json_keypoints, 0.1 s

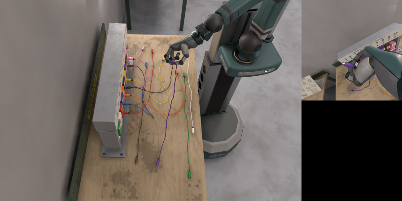R 262 -463 516, 79 -42 -45, -58 -75 -31, 1, tips 19 36 106, 19 59 107, 7 45 62. Base. Camera 940 -668 1340, -53 9 -84, 16 99 0
{"arm": {"points": [167.0, -412.0, 569.6, 268.0, -454.6, 519.5, 255.7, -470.6, 512.9], "thumb": [19.0, 36.1, 105.9], "index": [18.7, 59.2, 107.0], "middle": [6.5, 45.4, 62.4]}, "base": [0.0, 0.0, 0.000]}

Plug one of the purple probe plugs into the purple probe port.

{"arm": {"points": [123.7, -424.4, 550.2, 218.4, -475.5, 496.3, 205.1, -488.3, 488.7], "thumb": [19.8, 46.3, 100.5], "index": [20.3, 50.0, 102.3]}}
